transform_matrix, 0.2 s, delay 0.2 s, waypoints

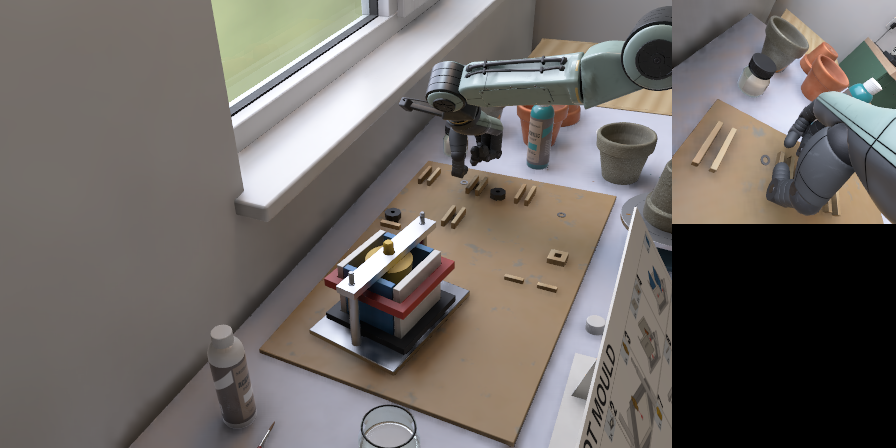R 612 -181 792, 0 0 -100, -26 -97 0, 13, tips 22 34 129, 23 79 130, 8 53 90, -13 48 80. Camera 320 1020 1478, 38 -75 -55, -91 -41 -7
matrix: 0.967 -0.256 -0.003 0.612 -0.256 -0.967 0.004 -0.181 -0.004 -0.003 -1.000 0.792; gripper: 0.013; thumb: 0.022 0.034 0.129; index: 0.023 0.079 0.130; middle: 0.008 0.053 0.090; ring: -0.013 0.048 0.080

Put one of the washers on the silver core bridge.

matrix: 0.966 -0.257 0.000 0.612 -0.257 -0.966 0.003 -0.183 -0.001 -0.003 -1.000 0.789; thumb: 0.022 0.034 0.128; index: 0.023 0.080 0.130; middle: 0.008 0.053 0.089; ring: -0.013 0.049 0.080
